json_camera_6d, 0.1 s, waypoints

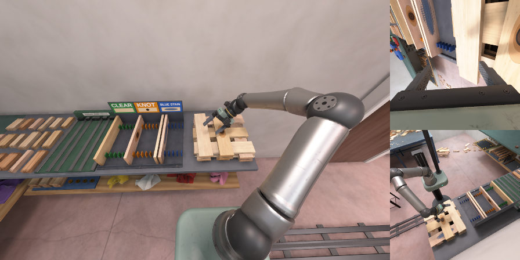R 94 -11 754, -68 61 41, 72 45 54, 96. Base. Camera 739, 0 -67 -74
{"arm": {"position": [0.094, -0.011, 0.754], "rotation": [-0.145, -0.658, 0.739, 0.715, 0.446, 0.538], "gripper": 0.096}, "base": [0.000, 0.000, 0.000]}

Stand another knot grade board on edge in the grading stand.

{"arm": {"position": [0.154, -0.010, 0.759], "rotation": [-0.132, -0.692, 0.709, 0.548, 0.545, 0.634], "gripper": 0.096}, "base": [0.000, -0.001, 0.000]}
